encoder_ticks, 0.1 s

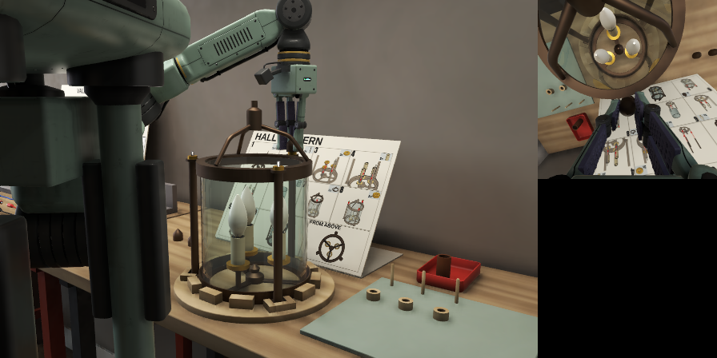R joints -13 114 63 88 64 116 140, 593 -275 271, 0 0 -100, 74 67 0, 22. Torso joints 608. Base. Camera -378 -348 367, 98 12 -18, 12 -99 0
1902,3344,2761,3053,2777,3364,3646,22,608,0,0,2048

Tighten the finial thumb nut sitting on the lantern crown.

1903,3345,2761,3049,2778,3365,3648,36,608,0,0,2048
